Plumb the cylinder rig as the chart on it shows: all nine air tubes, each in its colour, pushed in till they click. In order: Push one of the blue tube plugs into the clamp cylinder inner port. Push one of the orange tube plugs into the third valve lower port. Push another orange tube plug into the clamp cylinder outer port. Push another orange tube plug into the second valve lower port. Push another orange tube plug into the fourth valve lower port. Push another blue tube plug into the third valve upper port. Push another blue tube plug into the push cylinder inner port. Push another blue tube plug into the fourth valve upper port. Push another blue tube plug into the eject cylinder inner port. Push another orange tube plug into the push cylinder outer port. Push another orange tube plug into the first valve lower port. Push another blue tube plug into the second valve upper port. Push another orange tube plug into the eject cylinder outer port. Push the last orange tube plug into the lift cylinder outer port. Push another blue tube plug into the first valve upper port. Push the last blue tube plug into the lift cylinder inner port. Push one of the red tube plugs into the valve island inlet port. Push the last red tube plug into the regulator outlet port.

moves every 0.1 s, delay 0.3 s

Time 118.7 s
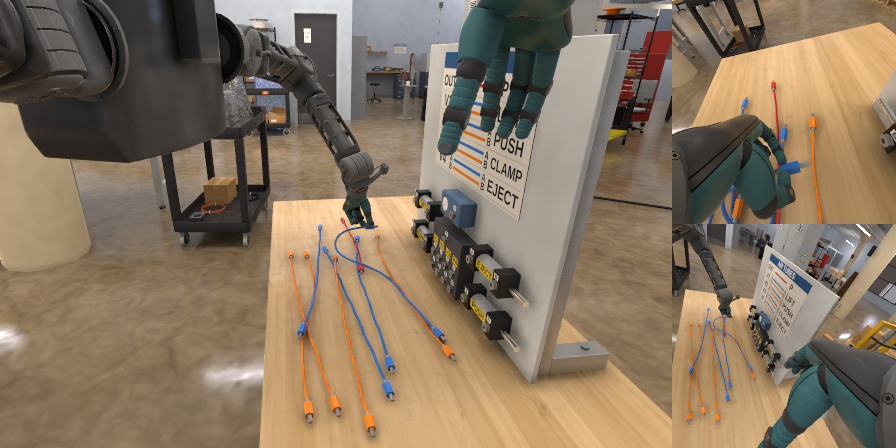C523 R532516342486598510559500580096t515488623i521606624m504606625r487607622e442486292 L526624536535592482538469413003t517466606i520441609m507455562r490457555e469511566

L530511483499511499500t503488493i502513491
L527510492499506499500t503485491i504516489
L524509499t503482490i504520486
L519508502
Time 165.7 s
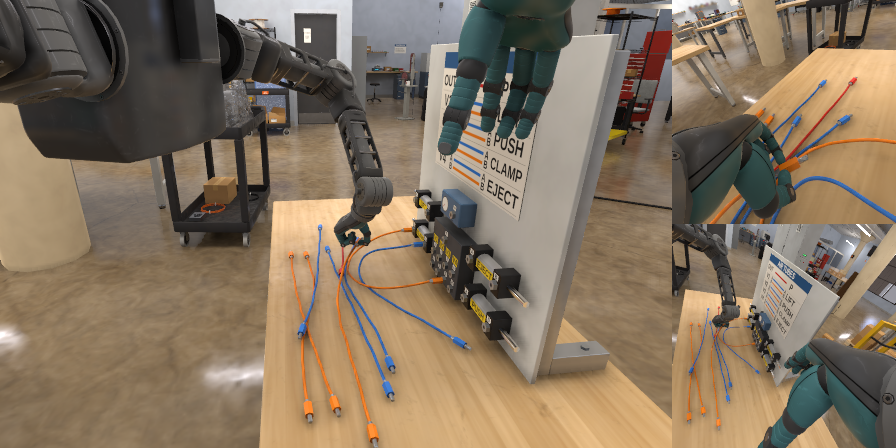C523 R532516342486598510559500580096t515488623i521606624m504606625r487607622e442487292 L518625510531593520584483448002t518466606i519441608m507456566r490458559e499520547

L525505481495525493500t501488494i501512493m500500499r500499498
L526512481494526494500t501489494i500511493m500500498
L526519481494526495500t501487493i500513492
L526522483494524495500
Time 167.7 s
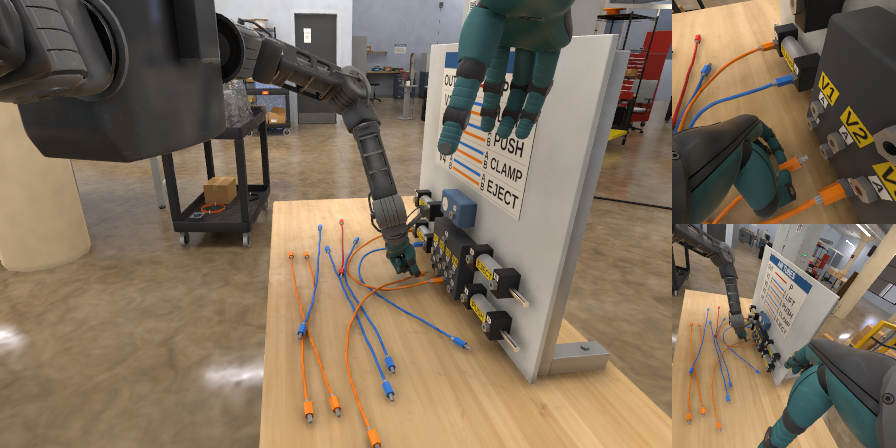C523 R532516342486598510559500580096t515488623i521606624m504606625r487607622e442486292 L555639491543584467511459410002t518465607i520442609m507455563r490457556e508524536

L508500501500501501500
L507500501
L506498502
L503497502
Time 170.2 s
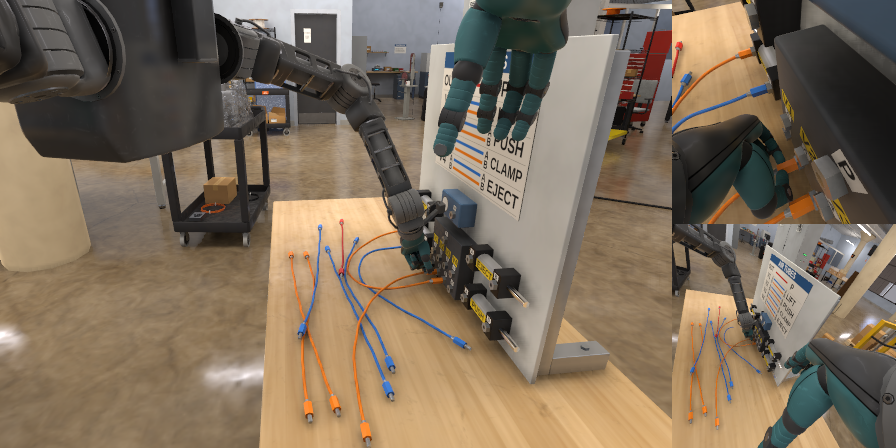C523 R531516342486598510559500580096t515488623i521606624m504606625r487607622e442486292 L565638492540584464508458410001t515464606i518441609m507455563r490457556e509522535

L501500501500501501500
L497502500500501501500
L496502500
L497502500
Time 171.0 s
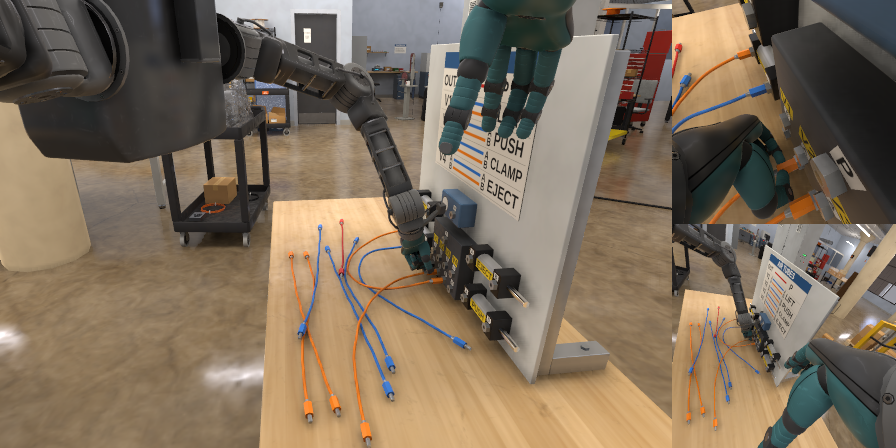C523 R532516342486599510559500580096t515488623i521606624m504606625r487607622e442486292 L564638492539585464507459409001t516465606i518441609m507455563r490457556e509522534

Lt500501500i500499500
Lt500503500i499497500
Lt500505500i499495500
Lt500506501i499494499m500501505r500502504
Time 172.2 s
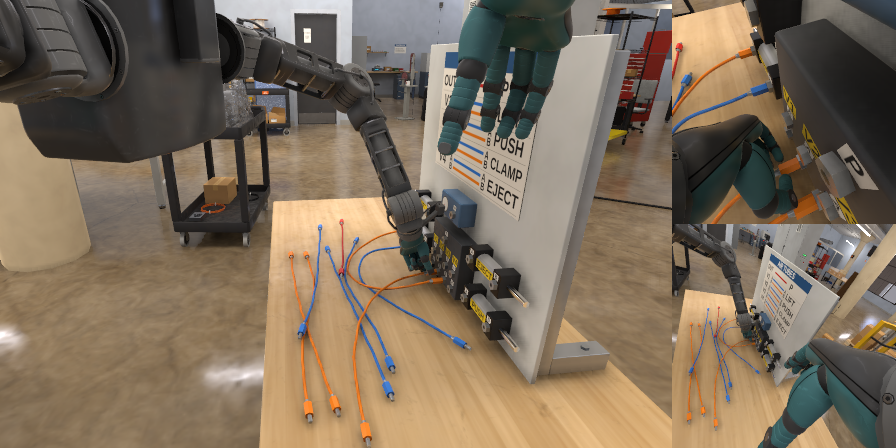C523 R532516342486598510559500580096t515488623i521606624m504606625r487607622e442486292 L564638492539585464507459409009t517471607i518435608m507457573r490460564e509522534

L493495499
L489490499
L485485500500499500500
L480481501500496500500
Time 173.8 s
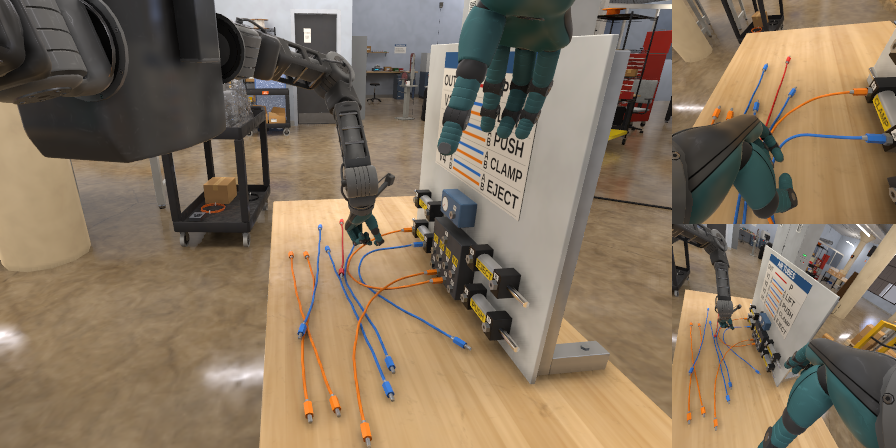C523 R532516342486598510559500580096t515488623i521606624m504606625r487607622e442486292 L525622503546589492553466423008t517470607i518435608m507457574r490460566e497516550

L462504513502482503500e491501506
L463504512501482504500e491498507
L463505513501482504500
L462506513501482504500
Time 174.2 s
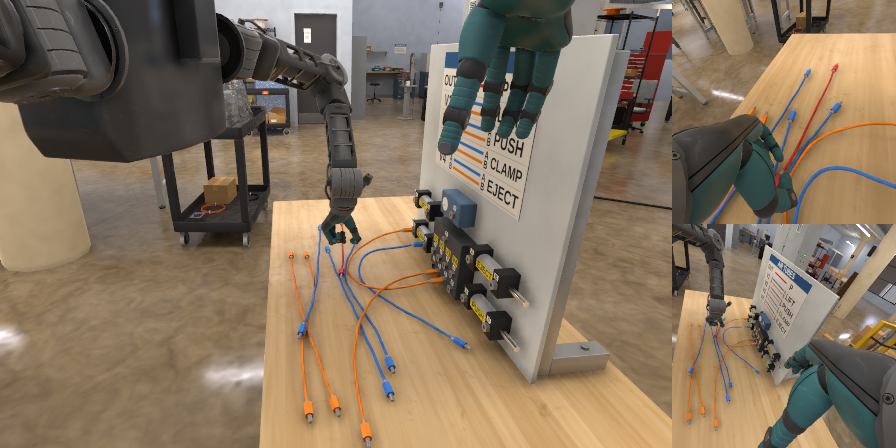C523 R532516342486598510559500580096t515488623i521606624m504606625r487607622e442486292 L508624509542591507574471439008t517470607i518435608m507457574r490460566e492517553

L462505513500482504500
L463505513500481504500
L463506513500482504500
L465508512500483503500
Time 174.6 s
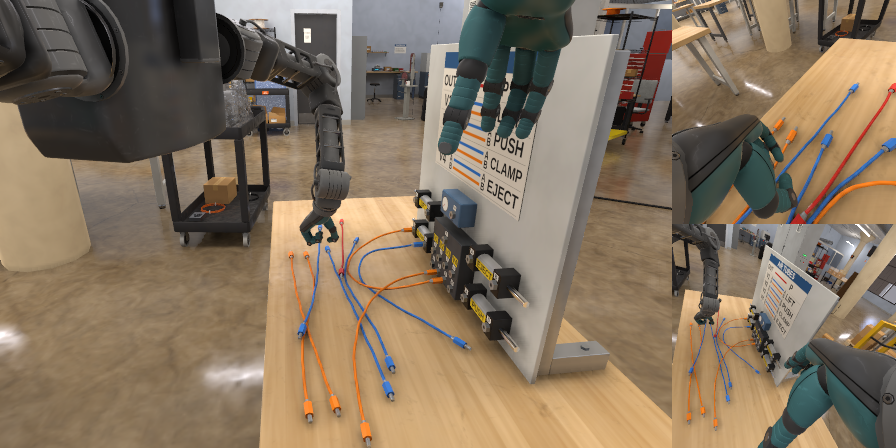C523 R532516342486598510559500580096t515488623i521606624m504606625r487607622e442486292 L492626515534592519589476461008t517470607i518435608m507457574r490460566e487516557

L467509511500484503500
L475514509499488502500
L484518506499492502500
L493517502
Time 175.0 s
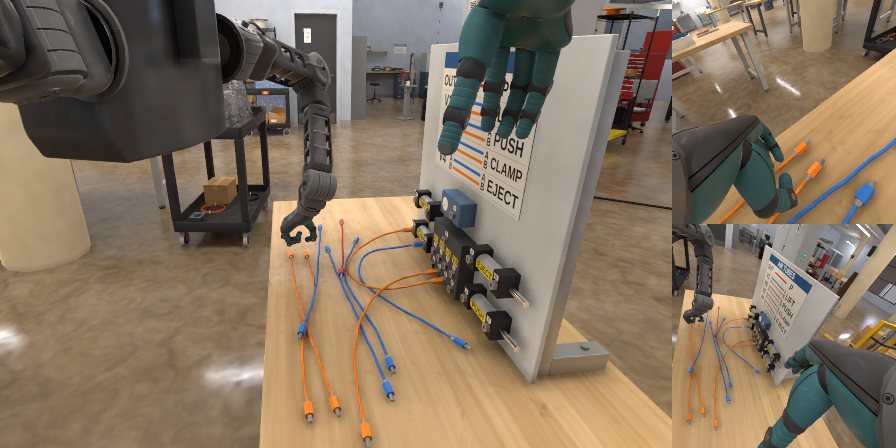C523 R532516342486598510559500580096t515488623i521606624m504606625r487607622e442486292 L475629520523594526597480487008t517470607i518435608m507457574r490460566e480515561

L499513500500499500500
L500507500
hold
hold
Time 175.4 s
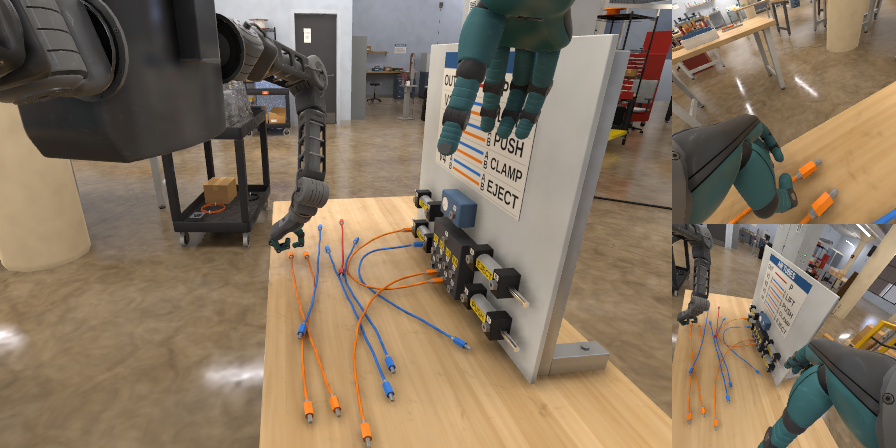C523 R532516342486598510559500580096t515488623i521606624m504606625r487607622e442486292 L467635523517594528598483499008t517470607i518435608m507457574r490460566e480517561

hold
L501503504500498500500
L501506509500497500500
L501510513500496500500
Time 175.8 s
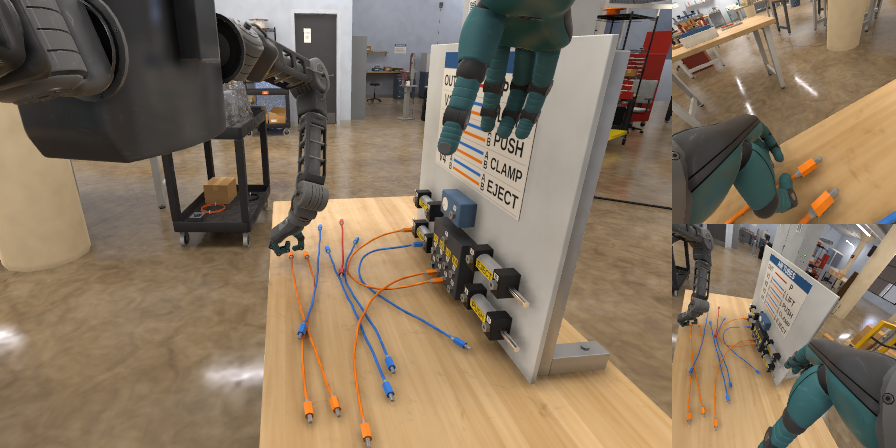C523 R532516342486598510559500580096t515488623i521606624m504606625r487607622e442486292 L467637523517594528598482499008t517470607i518435608m507457574r490460566e481518560

L500513514500495500500
L500514510
L500512504500499500500
L500509500
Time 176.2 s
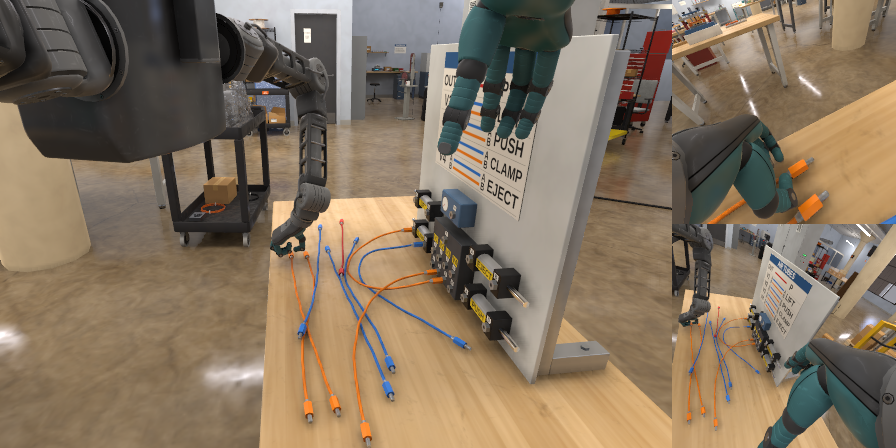C523 R532516342486598510559500580096t515488623i521606624m504606625r487607622e442486292 L467640528516594529598482504008t517470607i518435608m507457574r490460566e480518560

L500506499
L500503500
hold
hold
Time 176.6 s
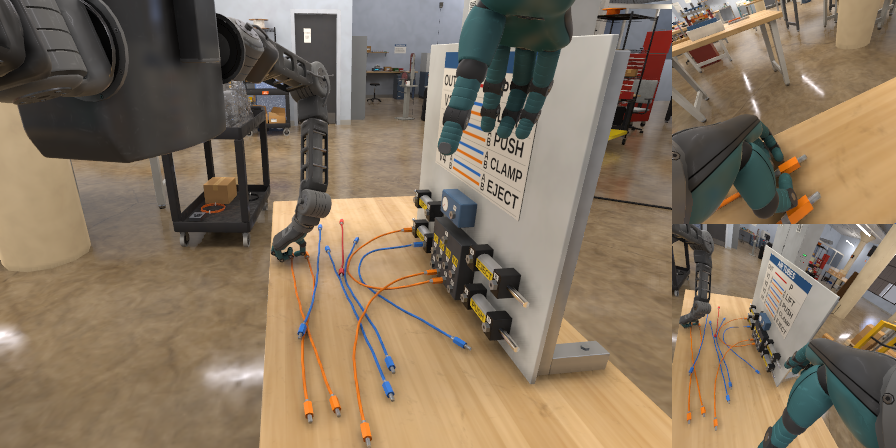C523 R532516342486598510559500580096t515488623i521606624m504606625r487607622e442486292 L467645529515594529598482506008t517470607i518436608m507457574r490460566e481520559

Lt500495500i500504501
hold
Li500504501
Lt500502499i500500501
Lt501495496i501507496m500499499r500500499
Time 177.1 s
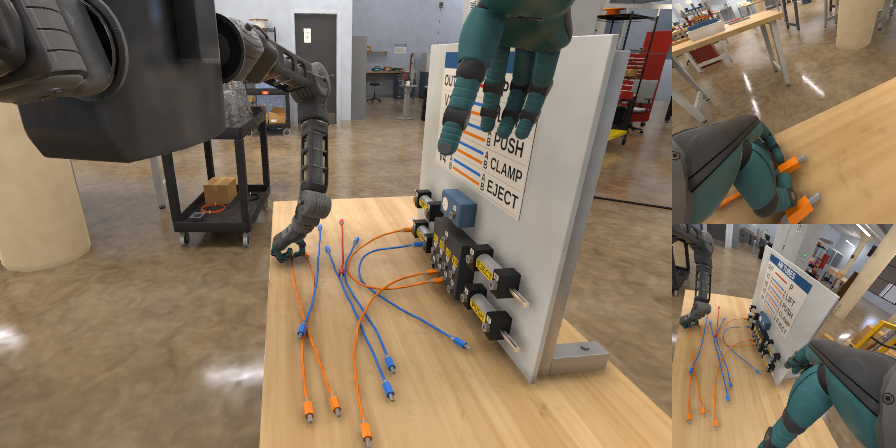C523 R531516342486598510559500580096t515488623i521606624m504606625r487607622e442486292 L467645529515594529598483506005t517468607i518438607m507457574r490460566e481521559

Lt502486491i503515491m500500497r500500497
L501501500t503480488i504519487m500500497
Li503517489m500500497r500500497
Lt503479487i503519489m500500497r500500497
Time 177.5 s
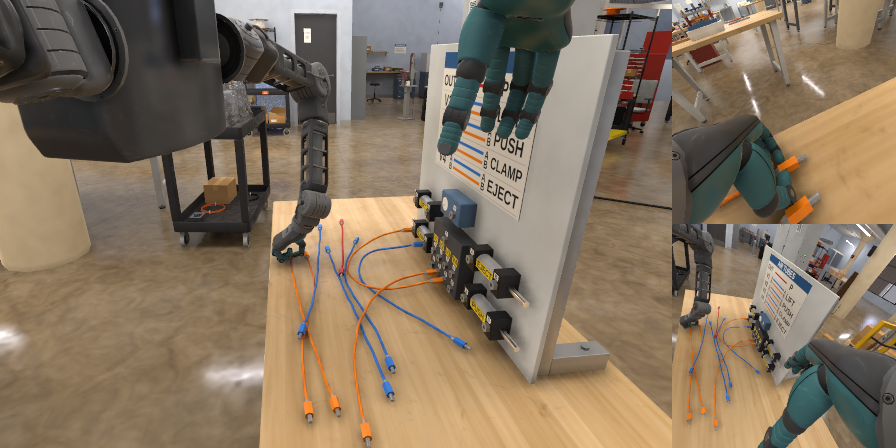C523 R531516342486598510559500580096t515488623i521606624m504606625r487607622e442486292 L467645529515594529598483506002t518466606i518441607m507457573r490460565e481521559

Li503519489m500500497
Lm500500497r500500497
hold
Lm500500497r500499497
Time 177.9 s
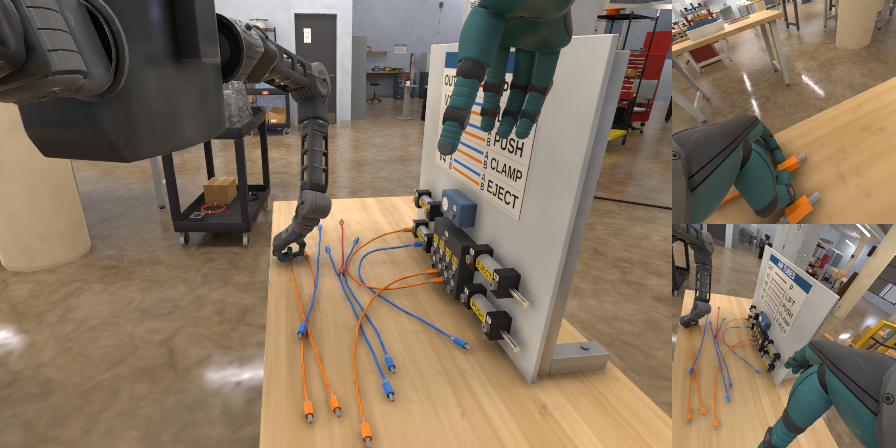C523 R532516342486598510559500580096t515488623i521606624m504606625r487607622e442486292 L467645529515594529598482506001t518465606i519441606m507457569r490460561e481521559

L500499500
L500494500m500500497r500499498
L502487498500501501500t503481487i504518489m500499498r500499499
L506481496501503501500t502485490i503514492m500499498r500499498
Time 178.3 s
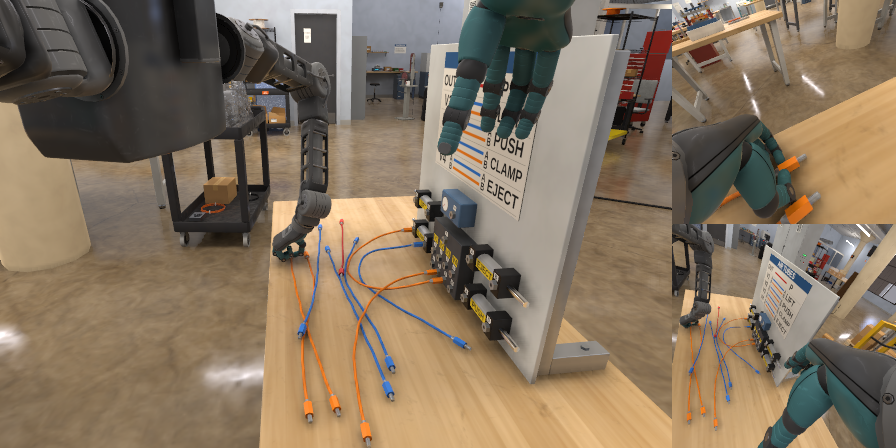C523 R532516342486598510559500580096t515488623i521606624m504606625r487607622e442486292 L467645529515594529598482506001t518465606i519441607m507457566r490459558e481521559

L515478489501508503500t501490493i502510495m500499498r500499498
L524478482501514505500t501491494i502508496m500499498r500499499
L532479475501518506500t501489493i502510494m500499499r500499500
L535480472502519507500t502486492i502512493
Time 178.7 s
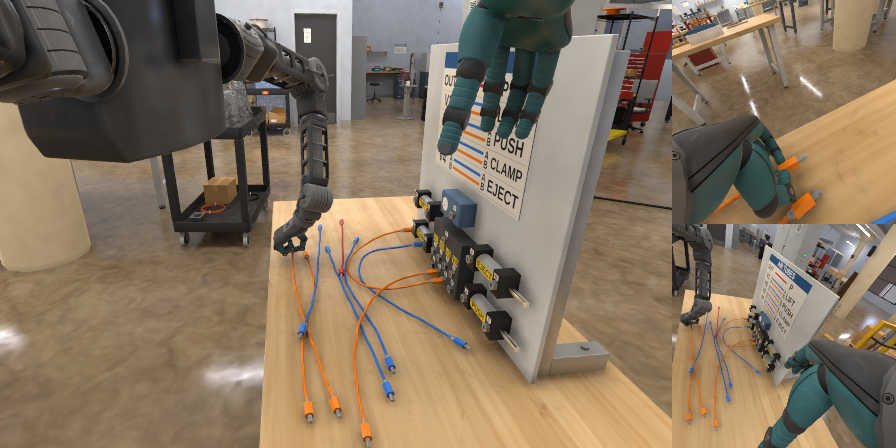C523 R531516342486598510559500580096t515488623i521606624m504606625r487607622e442486292 L469639528515594529599484503001t518465606i518442607m507456563r490458556e480518561

L538482471503521507500t502484490i503514491m500500501
L539485470503522507500t503482489i504516490
L539488469504522506500t503480487i504518488e536511466
L540491469505522506500i504517489
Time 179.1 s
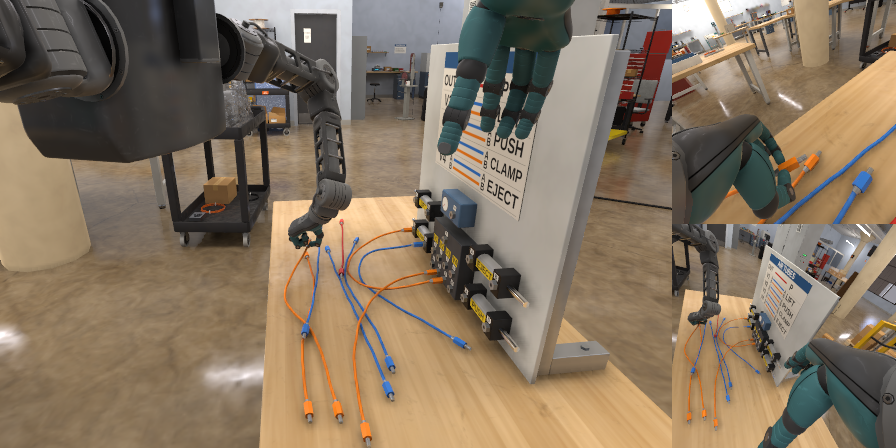C523 R532516342486598510559500580096t515488623i521606624m504606625r487607622e442486292 L483630517513595527597493476002t517465606i518442607m507455562r490457555e487520556

L541493469505522506500t502483489i503516490
L540495469506523506500t502485491i503514492
L540496469506523505500t502489494i502510495m500500499
L540498468506522504500t501490494i501509495
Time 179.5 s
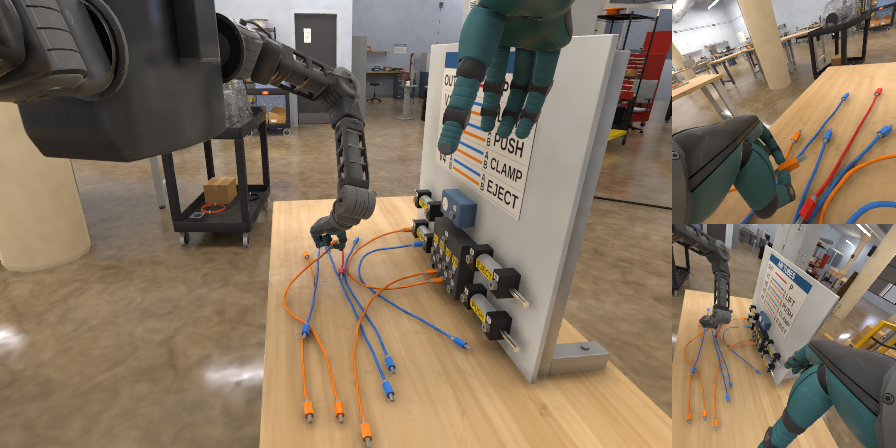C523 R532516342486599510559500580096t515488623i521606624m504606625r487607622e442486292 L501625504513595529584505446002t518465606i518442607m507455563r490457555e502525542

L539502470506522503500t501491495i501508496
L537508471507522503500t501490494i501509495m500500501
L536512471507521502500
L536516471506520502500t502487493i502511494
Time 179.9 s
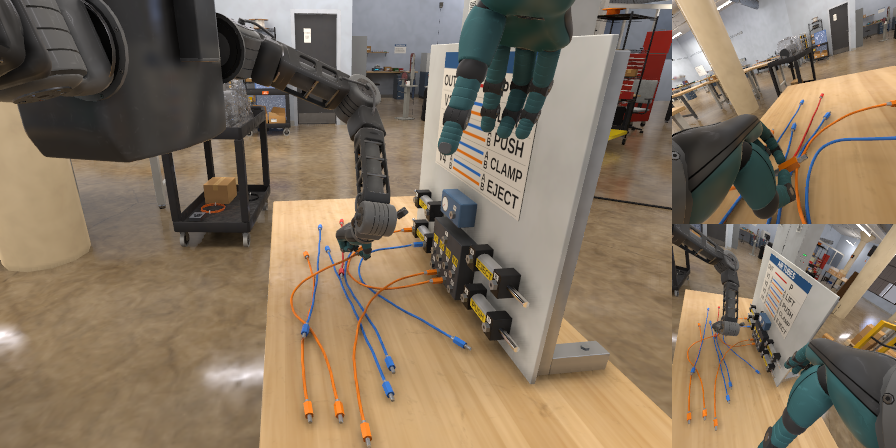C523 R532516342486598510559500580096t515488623i521606624m504606625r487607622e442486292 L518623491516593533560517422002t518465606i518442607m507455562r490457555e513529523

L535518473506520501500t502485491i503513492
L534518475506520500500t502483490i503515491
L533517479505517500500t503481488i504517489
L531515486503512500500t503479486i504519487
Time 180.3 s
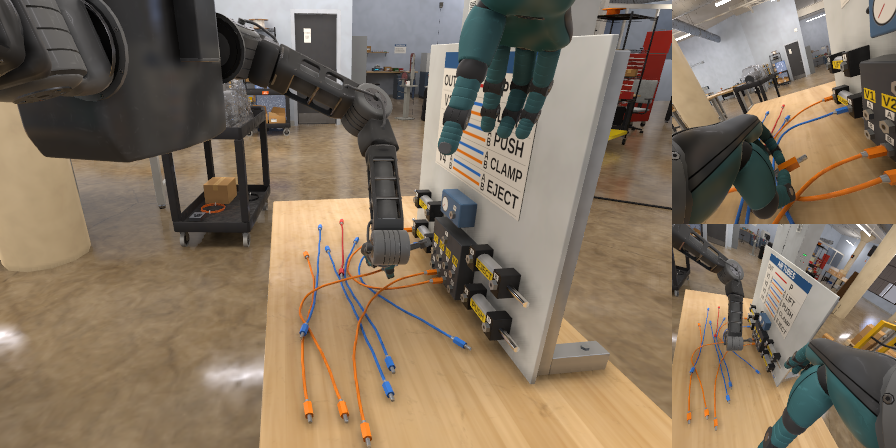C523 R532516342486598510559500580096t515488623i521606624m504606625r487607622e442486292 L535629478523590536533528410002t517465606i518442607m507455563r490457555e518533503

L528513494502507500500
L526511501
L521509503
L514506503499500499500e496508499
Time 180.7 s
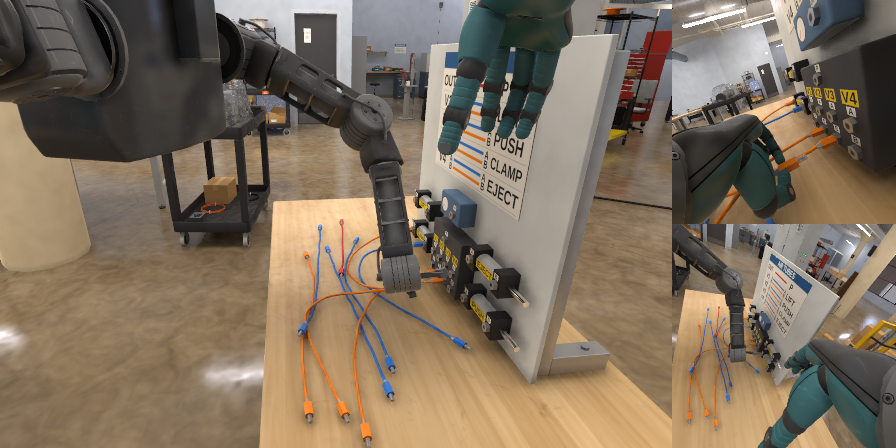C523 R532516342486598510559500580096t515488623i521606624m504606625r487607622e442486292 L549635470530588537513535407002t518465606i519442607m507455563r490457555e517537486

L507504501t503481487i504517488e496507502
L503501501t502485491i502514492m500500499
L501500500t502489494i502510495m500500498r500499499
Lt501491495i501508496m500500499
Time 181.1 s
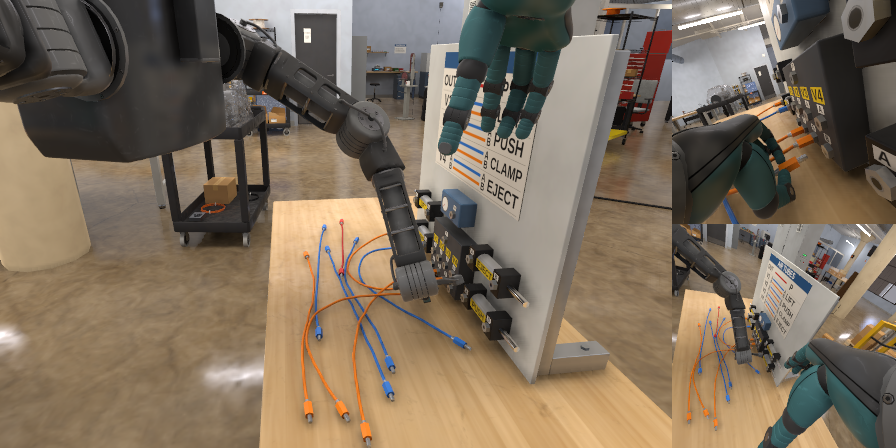C523 R532516342486598510559500580096t515488623i521606624m504606625r487607622e442486292 L557638471531588537512535407002t518465606i519441607m507455563r490457555e515541482

hold
Lm500500501r500501501
hold
hold
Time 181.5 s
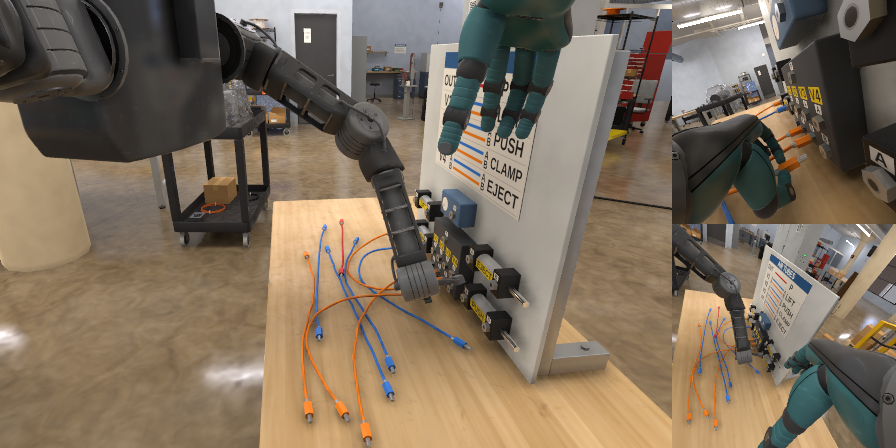C523 R532516342486598510559500580096t515488623i521606624m504606625r487607622e442486292 L558638471531588537512535407002t518465606i519441608m507455561r490456555e515541482

hold
L504500500500501502500
L508500501500501503500
L511500501499501503500
L510500500499501503500
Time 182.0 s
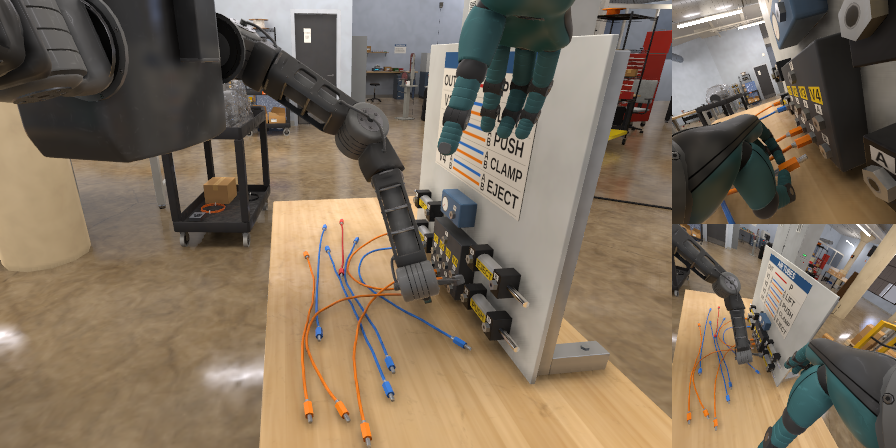C523 R532516342486598510559500580096t515488623i521606624m504606625r487607622e442486292 L558638471531588537512535407002t518465606i519441608m507455562r490457556e515541483

L509499500500501502500
L507500500
L506500500
L505499501
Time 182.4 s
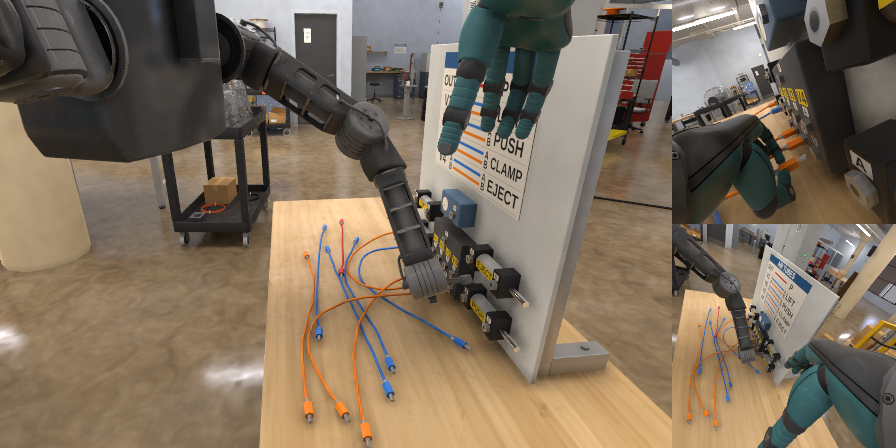C523 R532516342486598510559500580096t515488623i521606624m504606625r487607622e442486292 L562638472528589536509535407002t518465606i519441608m507455562r490457556e515541482

L504497500
L504496500t502489494i502509495
Lt502487492i502512493
Lt503485491i503514491
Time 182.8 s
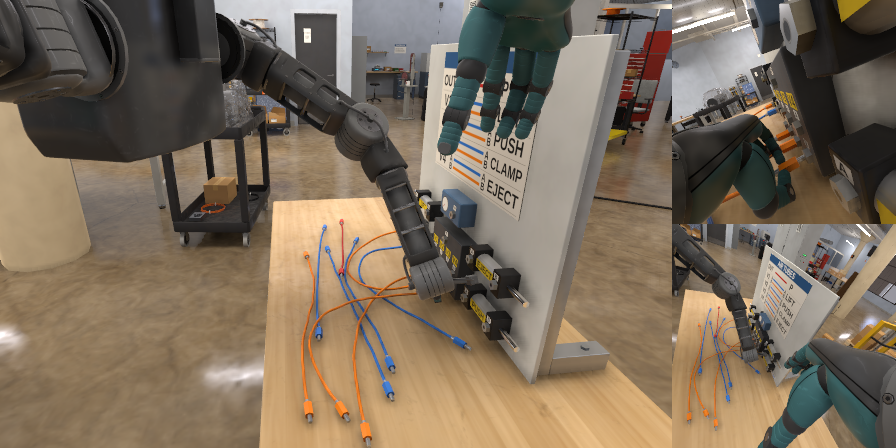C523 R531516342486598510559500580096t515488623i521606624m504606625r487607622e442486292 L564638472527589536508535407002t518465606i519441608m507455562r490457556e515541480

Lt503483489i503515490
Lt504481488i504517489
Lt504479486i504519487
L504498500500500499500
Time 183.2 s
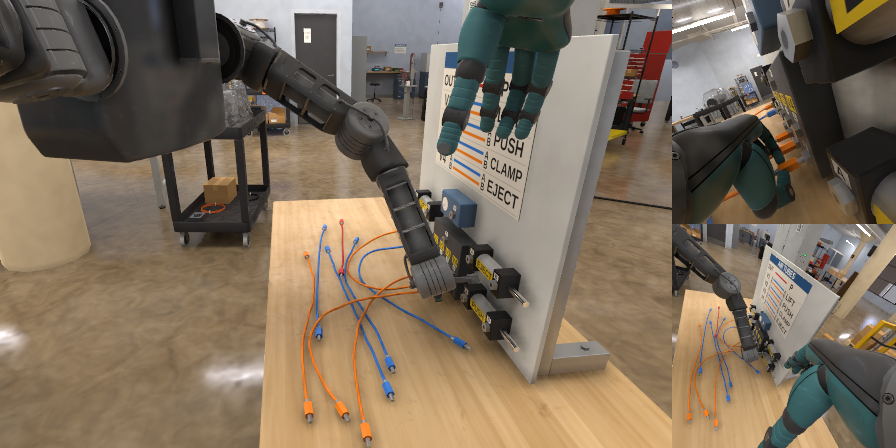C523 R531516342486598510559500580096t515488623i521606624m504606625r487607622e442486292 L564637471527589536508535407002t517465606i518441608m507455562r490457556e515541480

L506497501
L508496501
L511495502500500498500
L511495502
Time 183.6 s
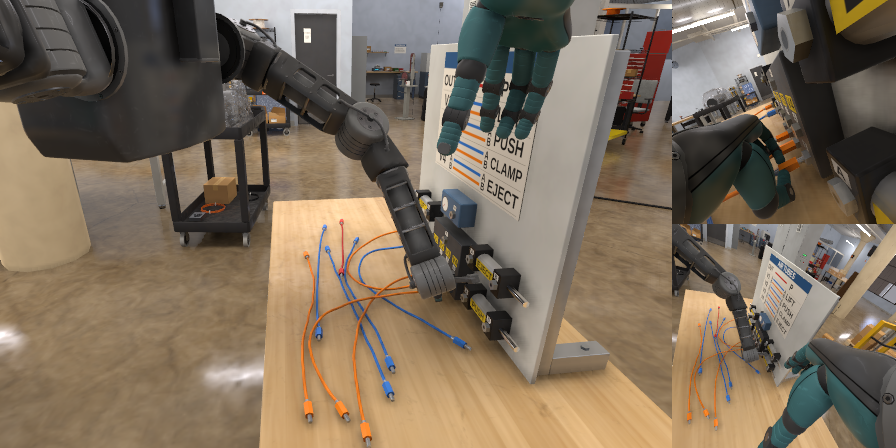C523 R531516342486598510559500580096t515488623i521606624m504606625r487607622e442486292 L564637471527589536508535407002t517465606i518441608m507455562r490457556e515541480

L513494503
L515494502501499498500
L516494502
L516495503500500498500
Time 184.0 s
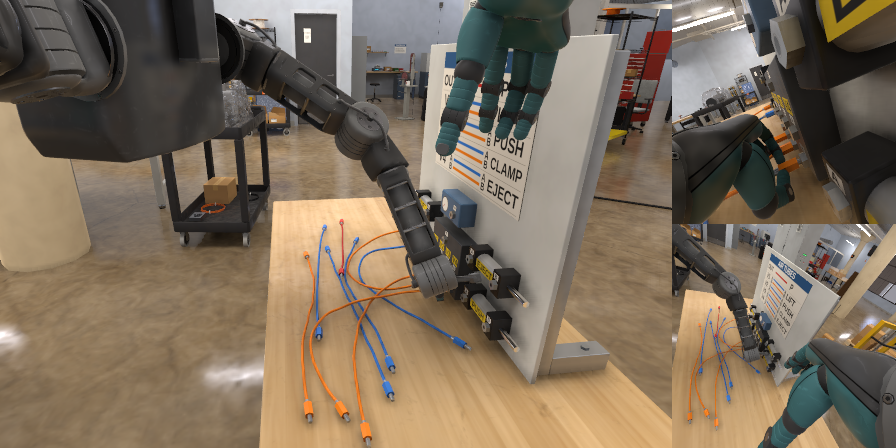C523 R531516342486598510559500580096t515488623i521606624m504606625r487607622e442486292 L566637472528589535508535407002t516465606i518441608m507455562r490457556e515541480

L514495504
L515494504
L515495504
L510497503
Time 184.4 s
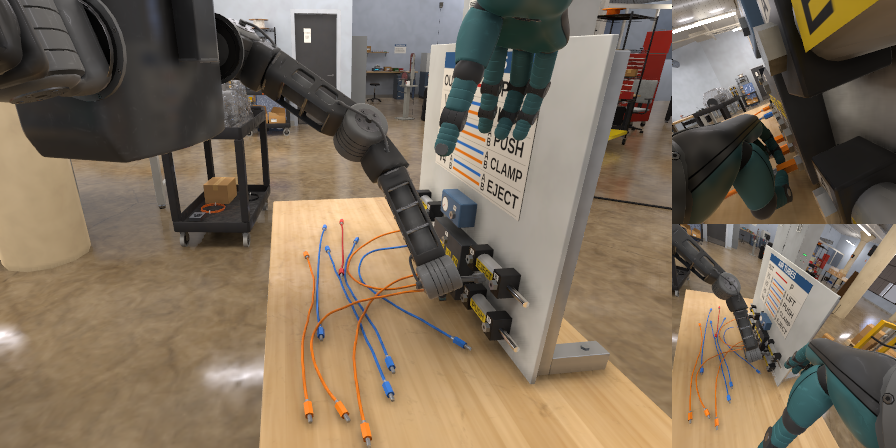C523 R531516342486598510559500580096t515488623i521606624m504606625r487607622e442486292 L568637472528589536509535407002t515465606i518441608m507455562r490457556e514541479

L504498501500500500500
L500500500500500501500
L497502499500501502500
L497502499
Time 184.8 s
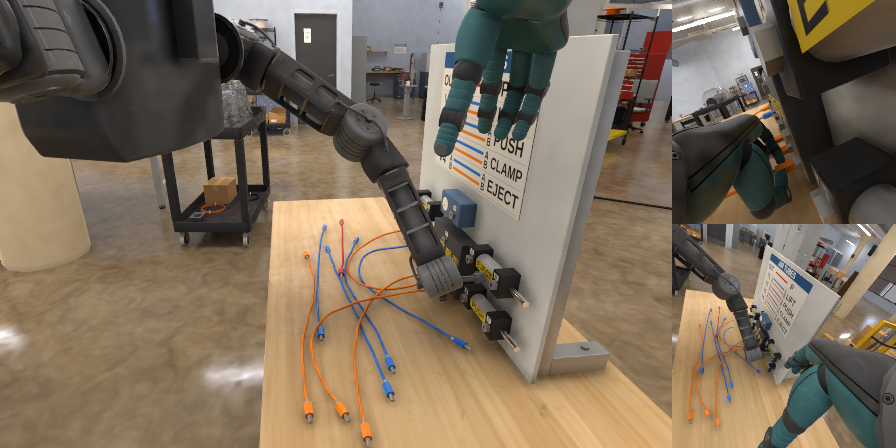C523 R531516342486598510559500580096t515488623i521606624m504606625r487607622e442486292 L568637472528589536509535407001t514465606i518441608m507455562r490457556e514541479

Lt505482488i504518487
Lt504481488i504519487
Lt504480487i504520486
Lt503484491i503515490
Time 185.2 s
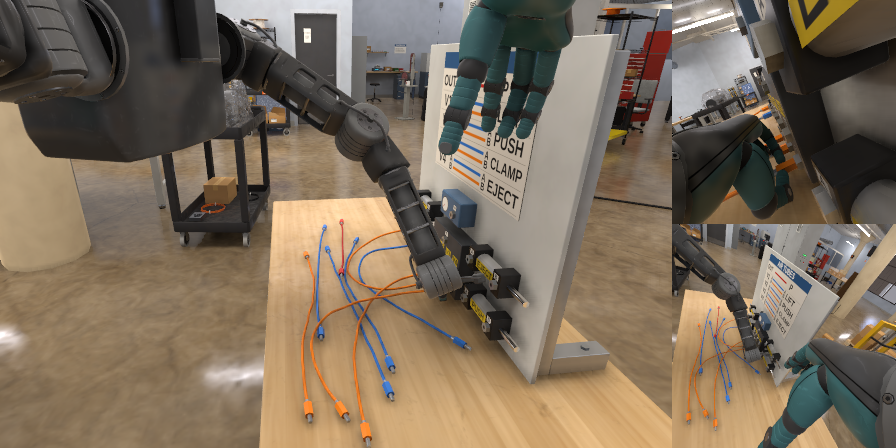C523 R532516342486598510559500580096t515488623i521606624m504606625r487607622e442486292 L568637472527589536508535407002t516465606i519441608m507455562r490457556e514541479

Lt501494497i501506497
Lt500501500i499499500
Lt500504501i499497500
L497501500t500505501i499496500
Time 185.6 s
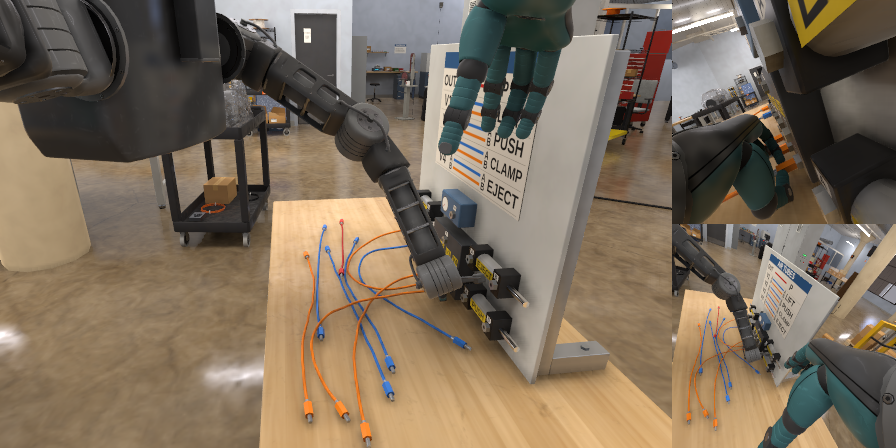C523 R532516342486598510559500580096t515488623i521606624m504606625r487607622e442486292 L567637472527590536508535407002t516465606i519441608m507455562r490457556e514541479

Lt500504500
Li500498500
L497498500m500501505r500502504
L493495500t501500500m500501506r500503506
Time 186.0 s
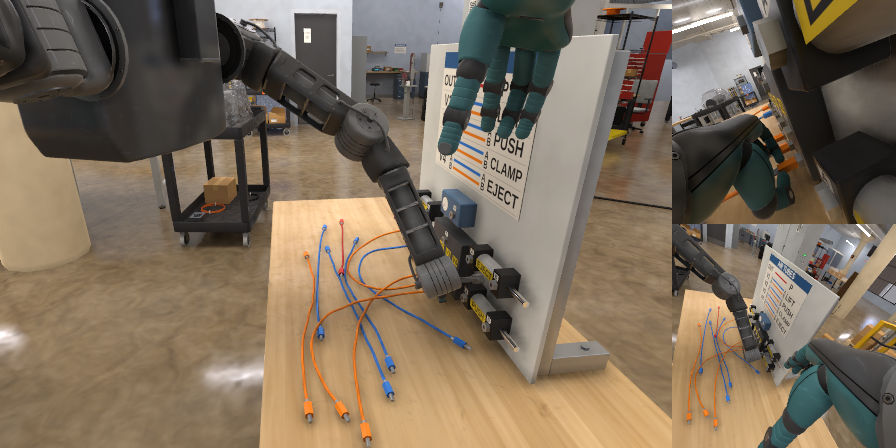C523 R532516342486598510559500580096t515488623i521606624m504606625r487607622e442486292 L567638471527590535507535407007t516468606i518438608m507455562r490457556e514541479

L489490499m500500506r500503507
L486484498m499500506r500501506
L481479494499503501500t501500500m499501505
L476477490498507501500m500501504r500499502
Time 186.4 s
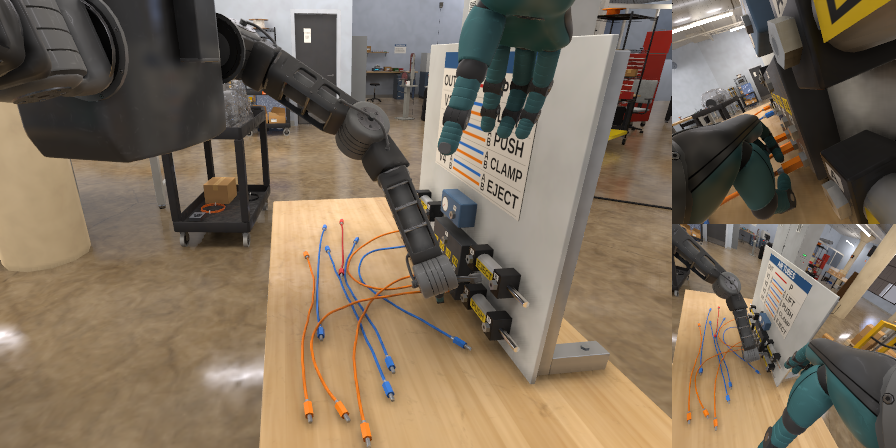C523 R532516342486598510559500580096t515488623i521606624m504606625r487607622e442486292 L565637471527590535507535407009t516470606i518436608m507456566r490459559e515540481

L470478484496511500500m500500502
L466480479495514500500r500500501
L467484477495516501500m500500501
L473488477495517502500
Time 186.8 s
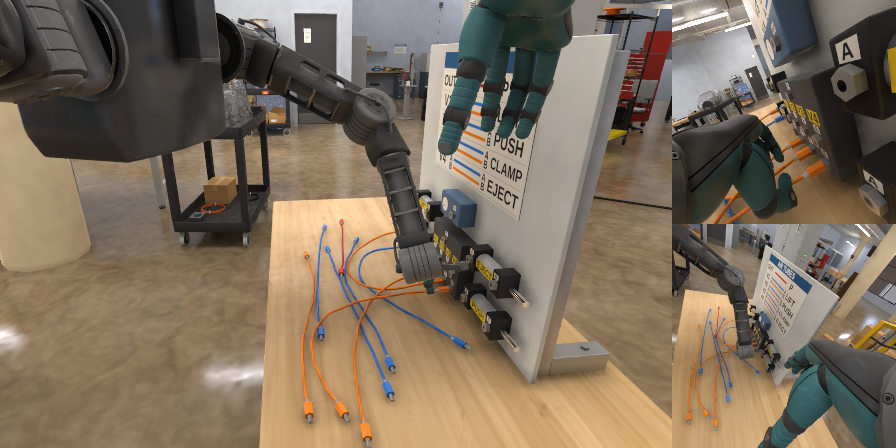C523 R532516342486598510559500580096t515488623i521606624m504606625r487607622e442486292 L557628469528590532502533406008t517470606i518436608m506457573r490460565e519533488

L483495477494517502500
L493500478494517502500
L499504479494517502500
L503505480494517503500
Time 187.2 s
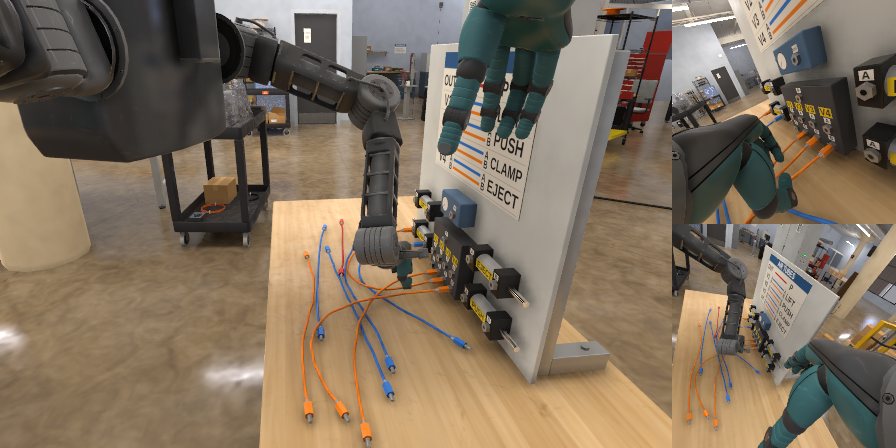C523 R531516342486598510559500580096t515488623i521606624m504606625r487607622e442486292 L544622459533593518480526406008t517470606i518436608m506457574r490460566e522527493

L508506481495517503500
L513507481495518503500
L522507481494518503500
L529508483495517504500
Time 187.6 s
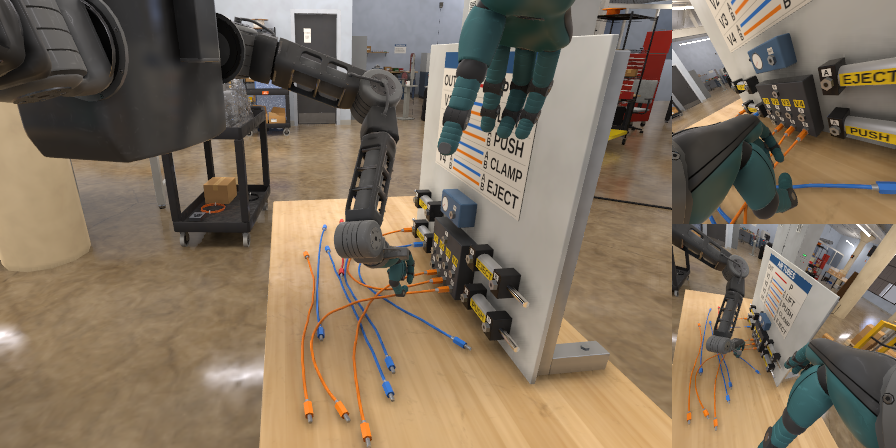C523 R532516342486598510559500580096t515488623i521606624m504606625r487607622e442486292 L542623449532595501455517412008t517470606i518436608m506457574r490460566e523524492

L533509485495516504500
L532511486495515504500
L526516490497512503500
L518519493498508502500
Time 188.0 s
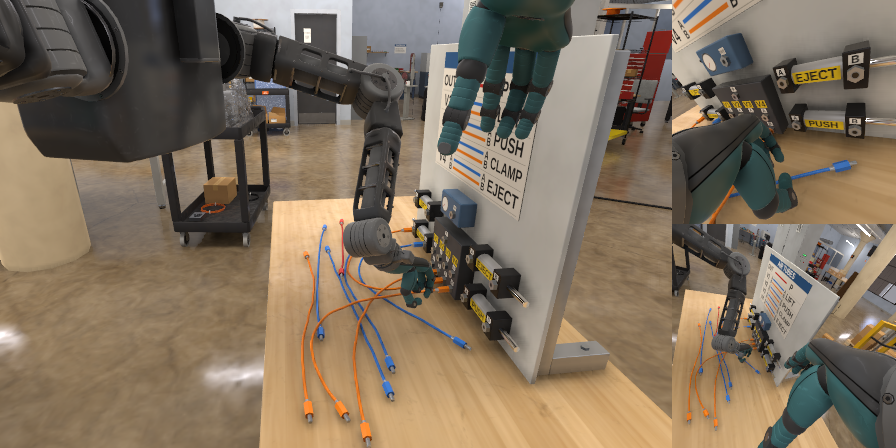C523 R532516342486598510559500580096t515488623i521606624m504606625r487607622e442486292 L551626440526596487433508426008t517470606i518436608m506457574r490460566e524521492

L509518497
L505513500
L502507501
hold
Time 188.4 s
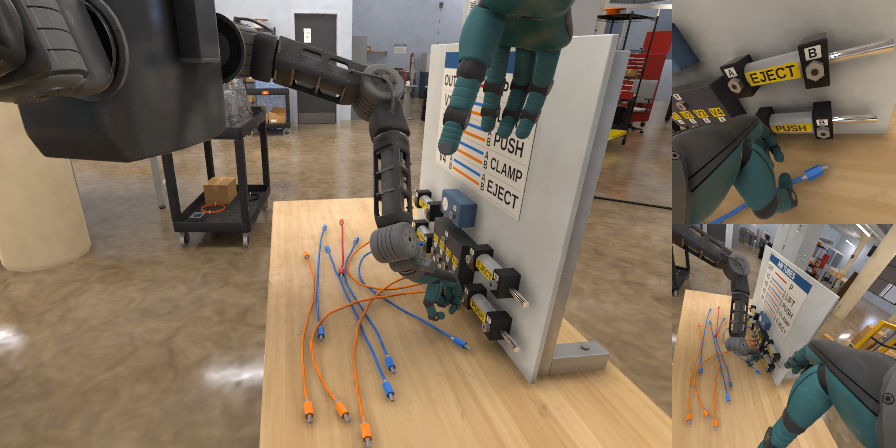C523 R532516342486599510559500580096t515488623i521606624m504606625r487607622e442486292 L562633435518596479421501439008t517470606i518436608m506457574r490460566e523523491

hold
hold
L502504496
L505507492500499500500
